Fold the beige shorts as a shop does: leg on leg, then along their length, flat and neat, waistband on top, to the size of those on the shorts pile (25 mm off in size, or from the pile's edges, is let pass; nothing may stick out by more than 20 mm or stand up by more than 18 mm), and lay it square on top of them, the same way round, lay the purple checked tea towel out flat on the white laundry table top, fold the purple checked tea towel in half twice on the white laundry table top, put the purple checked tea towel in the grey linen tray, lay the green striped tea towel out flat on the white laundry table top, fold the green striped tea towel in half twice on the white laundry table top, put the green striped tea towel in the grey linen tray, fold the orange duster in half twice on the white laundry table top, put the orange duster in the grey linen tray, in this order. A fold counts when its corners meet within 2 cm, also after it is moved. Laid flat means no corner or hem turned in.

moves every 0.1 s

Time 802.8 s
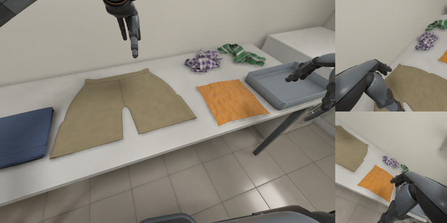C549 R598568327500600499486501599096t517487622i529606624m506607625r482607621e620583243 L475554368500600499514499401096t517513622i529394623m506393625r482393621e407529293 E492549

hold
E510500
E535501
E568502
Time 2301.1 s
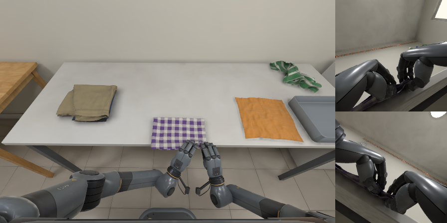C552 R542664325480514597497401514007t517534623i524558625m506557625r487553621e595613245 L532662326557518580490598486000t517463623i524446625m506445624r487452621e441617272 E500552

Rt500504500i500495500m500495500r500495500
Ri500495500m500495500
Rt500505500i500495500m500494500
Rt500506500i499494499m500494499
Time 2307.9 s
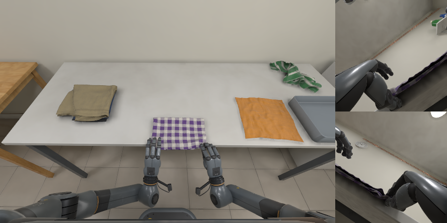C552 R542664325480514597497401514000t516535625i524551625m506552626r487548621e595613245 L489661327508510599499600490063t517492624i527412625m506413625r484415621e426619259 E500552

L500499500498500500500t500496500i499507500m500507500r500505500
L500499500i500504500r500505500
L500499500499500500500t500496500i499506500m500505500r500505500
L500499501498500500500t500498500m500505500r500505500
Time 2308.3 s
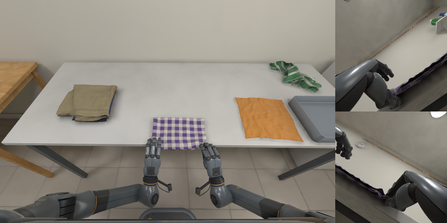C552 R542664325480514597497401514000t516535625i524551625m506552626r487548621e595613245 L489661327508512599499599488053t517488624i527419625m506419625r485421621e424619258 E500552

Lt500497500i500505500m500505500r500505500
L500500500499500500500t500497500i500505500m500505500
Lt500496500i500505500m500504500
Lt500496500
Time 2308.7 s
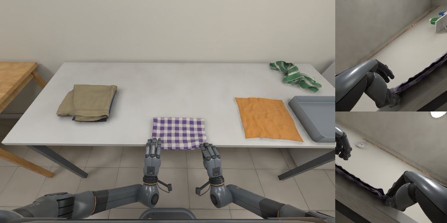C552 R542664325480514597497401514000t516535625i524551625m506552626r487548621e595613245 L489661327508514599499599486045t517485624i526424625m506424625r485425621e423619258 E500552

Lt500499500r500502500
Lt500495499i500504499m500503499r501507500
Lt500498500i500502500m500501500r500501500
Lt500497500m500501500
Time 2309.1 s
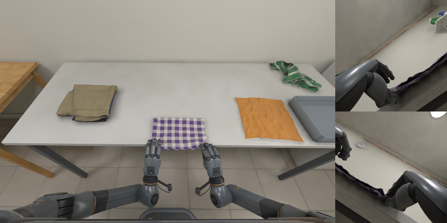C552 R542664325480514597497401514000t516535625i524551625m506552626r487548621e595613245 L489661327508514599499599486037t517481624i526428625m506427624r485429621e423619258 E500552

Lt500497500i500501500m500501500r500502500
Lt500492498i500504499m500503499r500505500
L500501500t500496500i500503500m500504500r500503500
Lt500496499i500503500m500501500r500503500
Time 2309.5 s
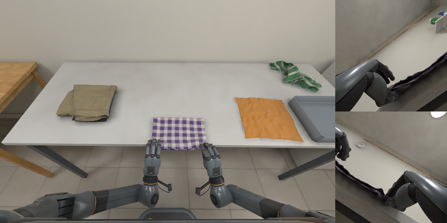C552 R542664325480514597497401514000t516535625i524551625m506552626r487548621e595613245 L489661327508514599499599486029t517476623i526430624m506430624r485431621e424619258 E500552

L500501499t500501501i500500501m500501501
L500502499t500497500i500505500m500505500r500505500
L500502499m500505500r500505500
L500502500t500494500i499506500m500507500r500505500
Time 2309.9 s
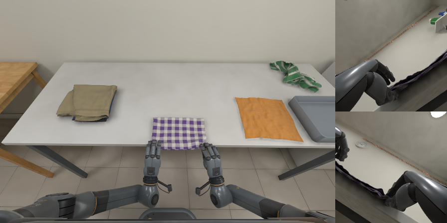C552 R542664325480514597497401514000t516535625i524551625m506552626r487548621e595613245 L489662327508514599499599486023t517473623i525435625m506434624r486436621e424619258 E500552

L500503500t500496500i500505500m500505500r500505500
L500503500t500497500i500505500m500505500r500505500
L500502500t500496500i499506500m500505500r500505500
L500502500i499506500m500505500r500505500
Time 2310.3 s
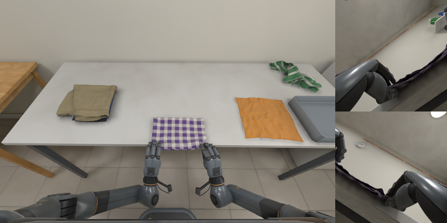C552 R542664325480514597497401514000t516535625i524551625m506552626r487548621e595613245 L489663327508513599499599487012t517469623i525441625m506440625r486442621e425619258 E500552

Lt500496500i499506500m500505500r500505500
L500501500t500496500i499506500m500505500r500505500
Lt500496500i499506500m500505500r500505500
Lt500496500i499506499m500505500r500505500
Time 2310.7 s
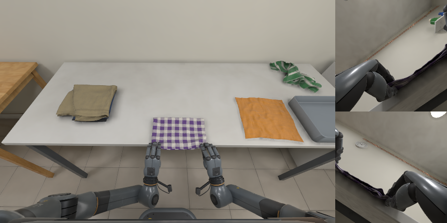C552 R542664325480514597497401514000t516535625i524551625m506552626r487548621e595613245 L489663327508513599499599487003t517466624i524446626m506445625r487448621e426620258 E500552

Lt500495500i499507499m500506500r500505500
Lt500493499m500506499
Lt500495499i500504499m500502499
Lt501486496i499509497m500505497
Lt502479493i499512495m500507496r500501500
Lt502477491i499514494m500508496
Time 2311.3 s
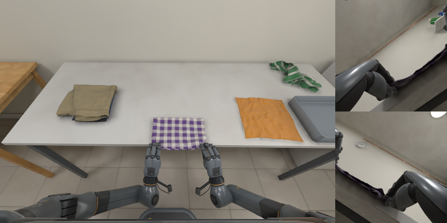C552 R542664325480514597497401514000t516535625i524551625m506552626r487548621e595613245 L489663327508514599499599486001t517465624i524448625m506447626r487452621e425620258 E500552

Lt502477492
Lt502478492
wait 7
R500495500497500499500 L500496500496500500500
R500490501493500499500 L499491500493500501500
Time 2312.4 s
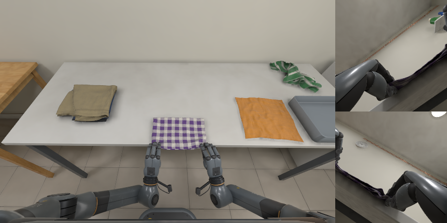C552 R542664325481516597497401515000t516535625i524551625m506552626r487548621e596612244 L489663327508516598499599484000t517465624i524448625m506447626r487452621e424619258 E500552

R500484502489501498500 L499485501489500501500
R500479503487502497500 L499480502486500501500e470488499
R500478503486501497500 L499478504485500501500
R500479505486501498500 L500479505486500501500
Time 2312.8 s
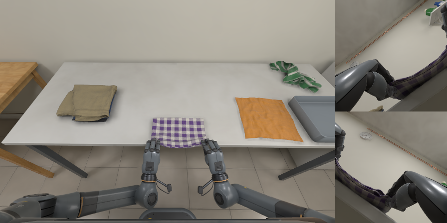C552 R543657326483532593494405532000t516535625i524551625m506552626r487548621e607603240 L489657328508533594497595468000t517465624i524448625m506447626r487452621e411614257 E500552

R500479507485501498500 L500479507486500501500
R499478509485501497500 L500479509485500501500
R499478510485501497500 L500479511485500501500
R499479511486501498500 L500479512485500501500
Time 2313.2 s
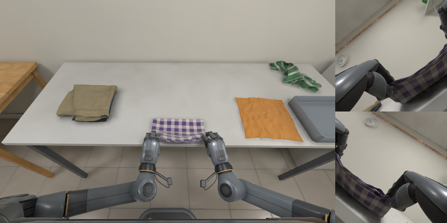C552 R543648330487556582491417555000t516535625i524551625m506552626r487548621e615594237 L489647331507556583495583444000t517465624i524448625m506447626r487452621e403610256 E500552

R500480512486501498500 L500479513485499501500
R500479514486501497500 L500479514485499501500e493493506
R500478515486501497500 L500479516486500501500
R500478517485501498500 L500479518486500501500
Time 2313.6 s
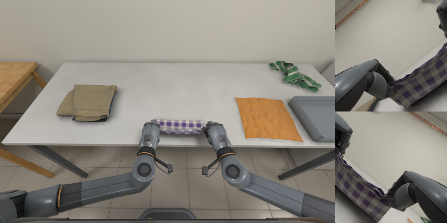C552 R543639336490573568489432572000t516535625i524551625m506552626r487548621e618589237 L489639337506573568494568427000t517465624i524448625m506447626r487452621e400607258 E500552

R500478520485501498500 L500479520485500501500
R500479522485501498500 L500479521485500501500
R500480523485501498500 L500479523485499501500
R500482524485501498500 L500481525484499501500e507492528
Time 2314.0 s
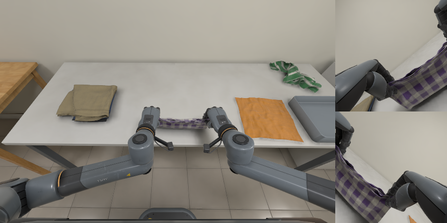C552 R543631343492585551489448585000t516535625i524551625m506552626r487548621e620584247 L489631345505585552493552415000t517465624i524448625m506447626r487453621e402605265 E500552

R500484525485501497500 L499484525484500501500e507489530
R500486525485501497500 L500485525485500501500e509489529
R500487525487501498500 L500488526487500501500e511489527
R500489526489500499500 L500489526489500501500e512489526
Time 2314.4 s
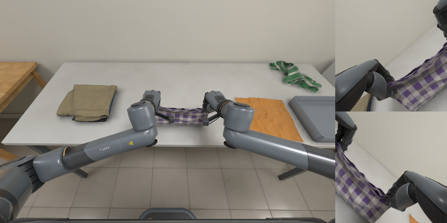C552 R543624355496596529488470595000t516535625i524551625m506552626r487548621e620577262 L489624356503596529492529405000t517465624i524448625m506447626r487453621e406600278 E500552

R500490527489500499500 L500490527489499501500e512488525
R501491529489501499500 L500490529489499501500
R500491531490500499500 L500491531490500501500
R500492532490500499500 L500493531491500500500
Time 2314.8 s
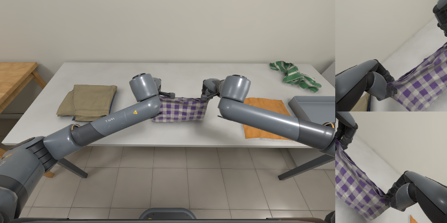C552 R543621367498599513487487598000t516535625i524551625m506552626r487548621e615573275 L489620369501599513492513401000t517465624i524448625m506447626r487453621e412595289 E500552

R500494529491500499500 L499495530492500500500
R500496525493500499500 L499496526492500501500
R500497519495500499500 L500496519494500500500
R500498513496501499500 L500497513497500500500
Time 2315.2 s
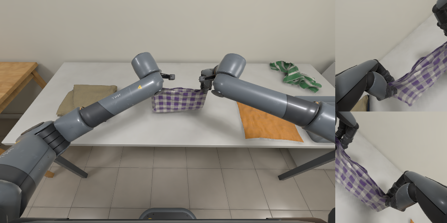C552 R543619378499600501487498599000t516535625i524551625m506552626r487548621e608571285 L489618380500600501492501400000t517465624i524448625m506447626r487453621e419590297 E500552

R500499506 L500499506499500500500
hold
hold
hold
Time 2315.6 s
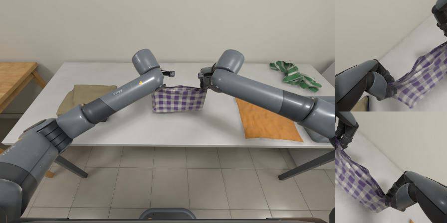C552 R543619380500600500488500599000t516535625i524551625m506552626r487548621e607571287 L489618381500600500492500400000t517465624i524448625m506447626r487453621e420589298 E500552

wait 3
R500499500
hold
R500502500 L500502500
R500508500500499500500 L500508501
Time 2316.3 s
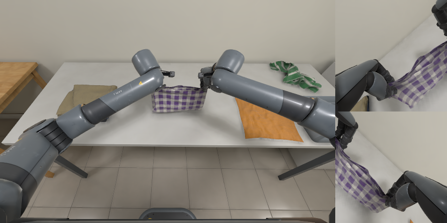C552 R543619380500600500488500599000t516535625i524551625m506552626r487548621e607571287 L489618381500600500492500400000t517465624i524448625m506447626r487453621e420589298 E500552

R500514499 L500514500
R501519499502500500500 L500519499502500500500
R501521496506500500500 L499521495505500500500
R500520488510500501500 L499520488509500500500e488513484
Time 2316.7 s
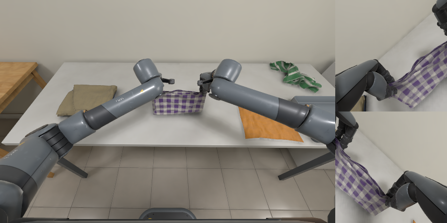C552 R543627379500600504487496599000t516535625i524551625m506552626r487548621e607575285 L489626381500600503492503400000t517465624i524448625m506447626r487453621e419592295 E500552

R500518481512500502500e513513476 L500517481513500500500e484515479
R500516476512500502500 L500516476514500499500
R500516475513500502500 L500516475513500499500
R500517477514500502500 L500517477513500499500
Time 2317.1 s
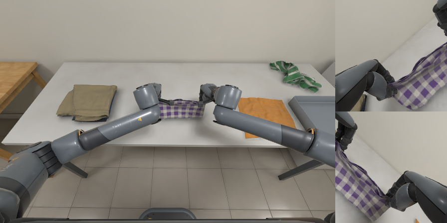C552 R543634371497597522487477597000t516535625i524551625m506552626r487548621e612582273 L489633372501597523492523403000t517465624i524448625m506447626r487453621e413600285 E500552

R500518479515500502500 L500518479514500499500
R500518479515500502500 L499519479515500499500
R501518479515500502500 L500518479515500499500
R501518479515500502500 L500518479515500499500
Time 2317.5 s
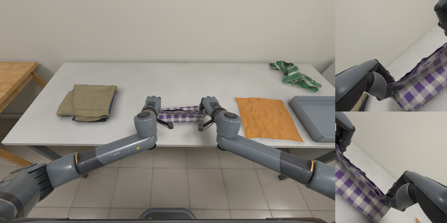C552 R543641362494590544488456589000t516535625i524551625m506552626r487548621e612593257 L489641364503590544493544410000t517464624i524448625m506447626r487453621e409607272 E500552

R500518480515500502500e490525463 L500517479515501499500
R500518481515500502500 L500517480516501499500
R501518481515500502500 L500517480516500499500e499506483
R502518481515500502500 L500517480515500499500
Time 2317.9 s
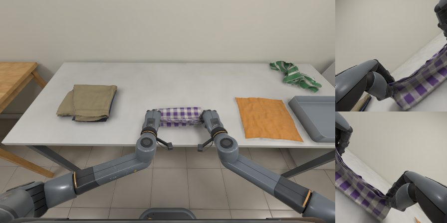C552 R543648354492577563490437577000t516535625i524551625m506552626r487548621e607603241 L489648355505577563494563423000t517464624i524448625m506447626r487453621e408611262 E500552

R501517482515500502500 L500515482515500499500
R500517482515500502500 L500515482515501499500
R500516482515500502500 L500515482515501499500
R500514483515499502500 L500515482515500499500
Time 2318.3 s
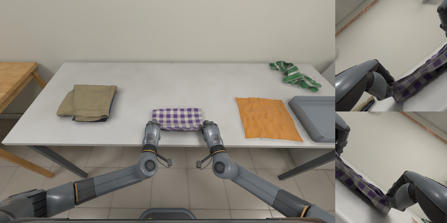C552 R543654347491563577492422563000t516535625i524551625m506552626r487548621e605605238 L489654348506563577495577437000t517464624i524448625m506447626r487453621e409613258 E500552

R500513484514499502500 L500513483514500499500
R500512486512500502500 L501512486512501499500
R500510489510500502500 L500510489510500499500
R500507492507500501500 L500506492508500499500
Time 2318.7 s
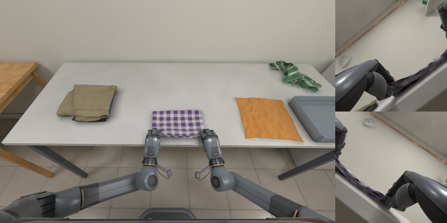C552 R543660340488544589494410544000t516535625i524551625m506552626r487548621e602608239 L489659342507545589497589455000t517464624i524448625m506447626r487453621e414615258 E500552

R500504495504500500500 L500504494505500500500
R500502497502500500500
hold
hold
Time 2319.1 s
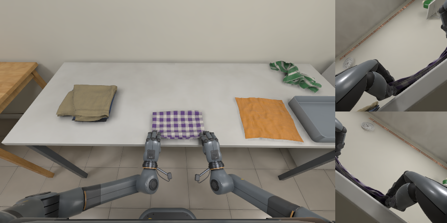C552 R543661338488540591494409540000t516535625i524551625m506552626r487548621e601609239 L489660340507541591497591459000t517464624i524448625m506447626r487453621e415616258 E500552

hold
hold
R500499501
Rt503521493i499490496m500491496r500501500 L500499501t502481493i499512495m500506496r500499500
R500498502t501511496i500499498m500499497r499506500 L500498501t501491497i500502498m500500498r499493500
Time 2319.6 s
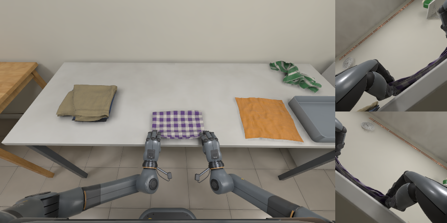C552 R543660339488541591494409540000t516535625i524551625m506552627r487548621e601609239 L489660340507541591497591459000t517464624i524448625m506447626r487452621e415616258 E500552

R500498502t501507499i500501500m500500498 L500497501t500496499i500496500m500498499
R500497501t501499499i501507500m500507498r499507500 L500496501t500504499i501491499m500492499r499486501
R500497501t501502499i500503499m500502498r500504500 L500496501500501500500t500501500i500497499m500497499r500495500
R500496501t501496498i501510499m500507498r499507500 L500496501t500507500i501492498m500492499r499492500
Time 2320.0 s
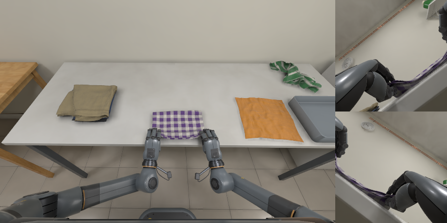C552 R543659339488541591494409540004t517536624i524557625m506557624r487556621e601608239 L489658341508541591496591459008t517465623i525441625m506441624r486441621e414615258 E500552

R499495500t500499499i500503499m500502500r500503500 L500496500t500503500i500497500m500497500r500498499
R500496500t500493500i501506500m500506501r499507500 L501496500t500507500i501493500m500493500r499492500
R500496500t500496501i500502500m500503501 L500496500t500503500i500498501m500498501r500497500
R500497499t500491500i501507500m500508500r499509500 L500497499t500508500i501493500m500493500r499492500
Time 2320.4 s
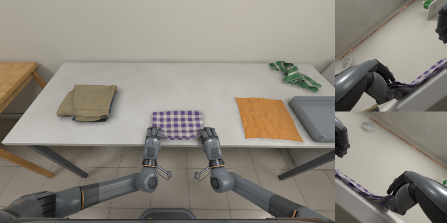C552 R543657340488541591494409540015t517531623i525563625m506562625r486562621e602608239 L489656341508541591496591459019t517471624i525435624m506435624r486435621e413615258 E500552

R500498496t500498500i500502500m500502500r500503500 L500498496t500502500i500498500m500498500r500498500
R500498489t500493500i501506500m500506500r499507500 L500498489t500507500i501493500m500493500r499493500
R499499482t500498500i500502500m500502500r500502500 L500499482t500502500i500498500m500498500r500498500
R499499479t500493500i501507500m500507500r499507500 L500500479t500505500i500495500m500495500r500495500
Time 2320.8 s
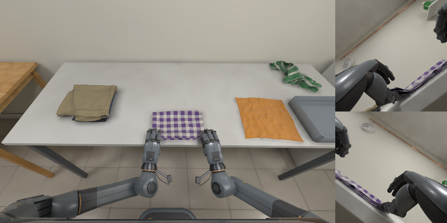C552 R542657334488541591494409540026t517525623i525568624m506568625r485569621e603607236 L489656335508541591496591459030t517477624i526430625m506430625r485429621e412615256 E500552

R500500479 L500499479
R500500483 L500499482
R500500486 L500500486
R500500490 L500501490
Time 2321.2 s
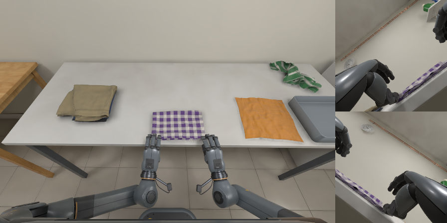C552 R542657326488541591494409540035t517521623i526573625m506573625r485573621e605605232 L489656328508541591496591459036t517479624i526427625m506427624r485427621e410615252 E500552

R500500493 L500500493
R500500496 L500499496
hold
hold
hold
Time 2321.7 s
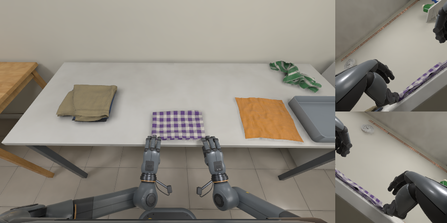C552 R542657325488541591494409540036t517521623i526573625m506573625r485573621e605605231 L489656326508541591496591459036t517479624i526427625m506427624r485427621e410615251 E500552

R505499500499500500500i500499500r500499500 L500499500499500500500i500501500
R510497498498500500500t500502500i500498500m500498500r500498500 L499498498498500500500t500498500i500502500m500502500r500502500
R516496497497500500500t500504500m500499500 L499497496497500500500t500496500m500501500
R521496496497500500500t500502500m500498500 L499495495496500500500t500498500m500502500r500502500
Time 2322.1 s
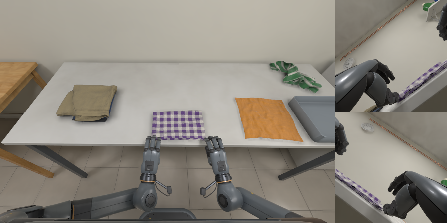C552 R547656324488543589494410543033t517522623i526571625m506572625r485572621e608602230 L489655325508543590496590457033t517478624i526428625m506428624r485428621e409614250 E500552

R523496496496500500500t500502500i500499500r500497500 L498495495495499500500t500498500i500501500r500503500
R523496497496500500500t500507499i500496499m500497499r500496500 L498496495495499500500t500493499i500504500m500502500r500504500
R523496496496500499500t500503500i500496500m500496500 L499496496495500500500t500497500m500504500
R523496496497500499500t500504500i500498500m500498500r500497500 L499495496495500501500t500496500i500502500m500501500r500503500
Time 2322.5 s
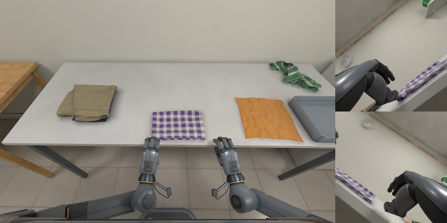C552 R557654323489549586494413548025t517527623i525568624m506569624r486568621e615593228 L488653323507550586496586450025t517473623i525432625m506430624r486432621e406613247 E500552

R520497497497500500500t500499501r500499500 L499496496496500500500t500501500i500501500m500501500
R518497497497500500500t500499500m500499500r500498500 L499497496497500500500t500500499i500501500r500502500
R513497498498500500500t500505499i500497500m500498500 L499497497497500500500t500495498i500504499m500503499
R509498499t500501500i500499500 L499498498t500502500i500499500m500501500
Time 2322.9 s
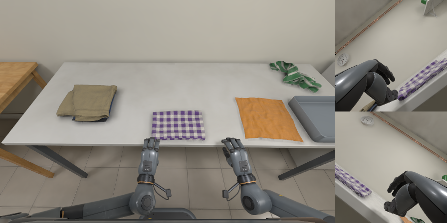C552 R565653321488552584494415552024t517527623i525568624m506568625r486566621e619587227 L487652322507555583496583445023t517472622i525433624m506432624r486434621e403612246 E500552

R505500500499501499500t500502500m500499500 L499499499499500500500t500496500i500502500m500501500
R502500500t500506498i500497499m500498499 Lt501491498i500505499m500502499
R500500500500500500500t500501500i500500501m500499500 Lt502484496i499509498m500504499
Rt500503500i500498500m500499500 Lt500503501i500500501m500501500
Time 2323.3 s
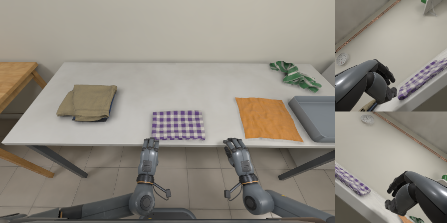C552 R566653321489553584493415553016t517532622i525565624m506566624r486566621e619586227 L487651321507556583496583444011t518463621i525438623m506434623r486434621e403612245 E500552

Rt501505499i500497499m500498499 Lt499505502i500498501
R499499500t500498501i500498500m500499500r500499500 L501500501t499510503i500496501m500500501r500501500
R494497503498500500500 L501498503498500500500t500502501i500501500m500500501
R488495506495501500500t499497501m500499501r500498500 L502496507496500501500t500497500i500502500m500501500r500503500
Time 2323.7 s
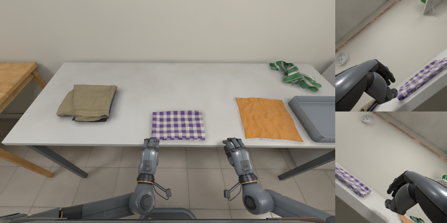C552 R565653322489554583493416554016t517532623i525564624m506565624r486565621e619586227 L488651322507557582496582443017t517469623i525436624m506435624r486435621e403612245 E500552

R480493510492502499500m500501500r500497500e497505496 L502496511493500501500t500499500m500504500r500503500
R475492514490502499500t500505499i500497499m500499500r500495500e495509496 L503495515491499501500t500498500m500501500r500505500e500499507
R475492516489502499500t500503500i500495500m500496500r500497500 L503495517490500501500t500500501i500501500m500501500r500502500
R476494517489502499500i500498500m500499500r500496500 L504496518490500501500t500497500i500504500m500505500r500505500
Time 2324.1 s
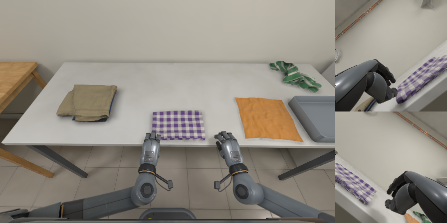C552 R556650327492566575494425565012t517534623i525562624m506563624r486561621e617589226 L489650328506567574495574433013t517467623i525438624m506436624r486439621e403611248 E500552

R477496518490502498500t501504499i500498499m500498499r500497500 L503498518490500501500t500497500m500505500
R478497518490502498500t500503500i500497500m500496500r500496500 L503498518490500501500t500496500i500504500m500505500r500505500
R479498518489502499500t500503500i500496500r500496500 L502498519490500501500t500496500i500504500m500505500r500505500
R480499520489502499500r500496500 L502500520490499501500i500504500m500505500r500505500
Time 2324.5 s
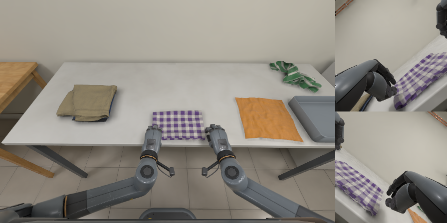C552 R546649335496577563495436577006t517537623i525558624m506559624r487557621e611599228 L490649336505578563493563423004t517463623i524443625m506442625r487444621e405612251 E500552

R480503523488501499500t500503500i500496500m500495500r500496500 L502503522488499501500t500496500i500505500m500505500r500504500
R480508525487500499500i500496500m500495500r500496500 L503506524487500501500t500496500i500505500m500505500e508501518
R483512524487500499500t500503500i500496500m500495500 L502510524487500501500e508499520
R485514520487500499500t500503500i500496500m500496500 L502513521487500500500t500497499i500502499m500501499e509500518
